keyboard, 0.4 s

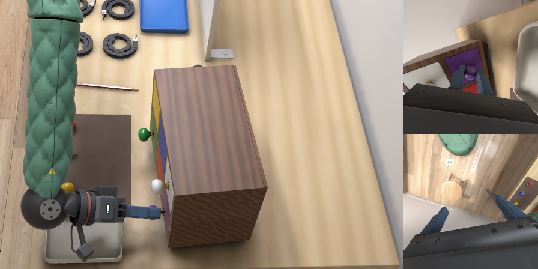R -582 822 758, 0 100 0, 79 0 61, 110. L 19 1150 664, 94 31 16, -35 83 43, 28. Camera 1222, 8 80 60, 99 -10 0

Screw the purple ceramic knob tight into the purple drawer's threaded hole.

L> k11 q4 l2 z8
